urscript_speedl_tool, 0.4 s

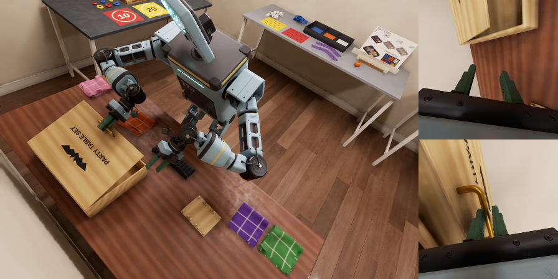R -322 803 658, -58 43 -70, -26 -90 -34, 16. L -77 818 490, -58 71 -39, 69 69 23, 46. Base. Camera 1005, 15 76 63, 98 -19 0

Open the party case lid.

speedl(in_tool([0.001, 0.045, 0.001, 0.08, 0.00, 0.01]), a=5) # right
rq_move(220) # right
speedl(in_tool([-0.011, -0.033, 0.021, 0.23, -0.09, 0.35]), a=5) # left
rq_move(148) # left
set_base([0.000, 0.000, 0.000])
